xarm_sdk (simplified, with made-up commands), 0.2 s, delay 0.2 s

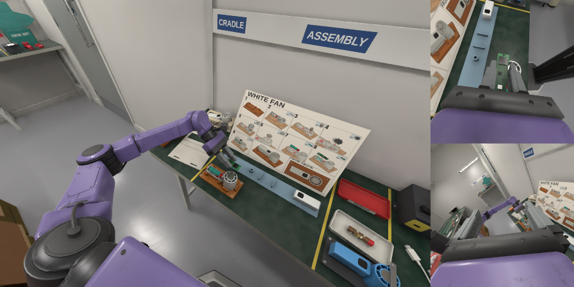R 291 -189 1429, 47 88 -7, 81 -47 -36, 94. L 509 154 1031, -13 -76 -64, -98 18 -1, 27. Base. Camera 123 35 1544, 63 30 -72, 44 -90 0
right.set_servo_cartesian([291.0, -189.4, 1428.9, -101.0, -68.6, -18.1])
right.set_gripper_position(850)
left.set_servo_cartesian([509.1, 153.6, 1030.6, -179.1, -50.5, -101.0])
left.set_gripper_position(242)
base.move(0.0, 0.0, 0.0)

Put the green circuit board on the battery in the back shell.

right.set_servo_cartesian([291.0, -189.6, 1429.0, -101.1, -68.7, -18.1])
left.set_servo_cartesian([488.9, 209.6, 1011.6, -179.7, -50.8, -101.4])
left.set_gripper_position(228)
